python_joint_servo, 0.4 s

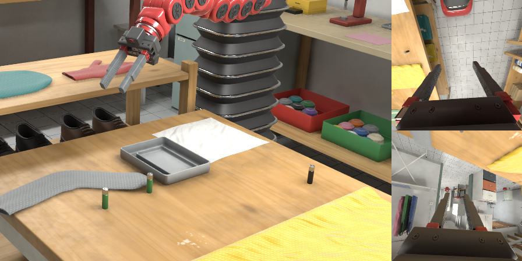R joints 38 21 22 9 24 -17 -6, 415 -894 1143, 32 -77 -55, 92 39 0, 35. L joints 31 37 -33 5 23 -39 46, 593 -45 1232, 0 0 -100, 0 100 0, 80. Torso joints 831. Camera 1510 -1632 1581, -69 62 -38, 64 76 6
right.servo_j([0.657, 0.371, 0.376, 0.163, 0.418, -0.293, -0.112])
right.gripper.move(0.035)
left.servo_j([0.534, 0.652, -0.582, 0.093, 0.403, -0.689, 0.800])
left.gripper.move(0.080)
torso.move(0.831)

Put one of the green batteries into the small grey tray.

right.servo_j([0.654, 0.367, 0.378, 0.161, 0.427, -0.288, -0.114])
left.servo_j([0.543, 0.652, -0.588, 0.089, 0.401, -0.682, 0.797])
torso.move(0.783)
